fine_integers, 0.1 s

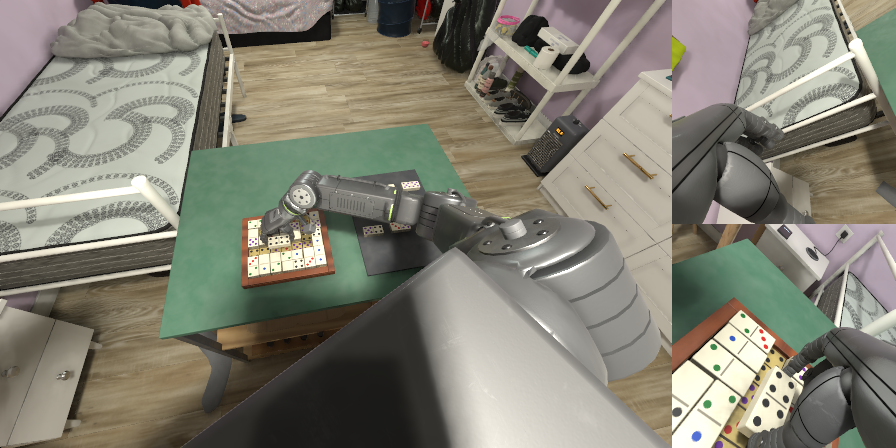R 491 -113 793, 0 0 -100, 42 91 -1, 37, tips 13 6 105, 13 74 105, 6 38 53, -8 35 47, -18 35 43. L 434 365 1134, 0 0 -100, -100 0 0, 81, tips 13 10 103, 18 -89 104, 3 -90 105, -11 -90 102, -24 -88 86. Base. Head -35 57. Camera 111 -39 1417, 45 -31 -84, -57 -82 0
49107,-11298,79300,-6817,-30646,87,3717,1300,594,10482,1271,7357,10550,567,3785,5304,-817,3511,4731,-1830,3452,4301,43371,36469,113439,22204,-22199,-23,8060,1267,1036,10330,1773,-8905,10425,336,-8955,10524,-1054,-9011,10210,-2367,-8788,8574,0,0,0,-6055,9927

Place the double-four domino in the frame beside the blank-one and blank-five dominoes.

51114,-6314,78491,-6839,-30691,29,2222,1370,1915,10434,1349,6143,10529,569,3787,5296,-823,3524,4710,-1806,3454,4299,43371,36515,113418,22194,-22193,-5,8060,1267,1035,10330,1773,-8905,10425,336,-8955,10525,-1054,-9011,10210,-2367,-8788,8574,-2,13,3,-6049,9925
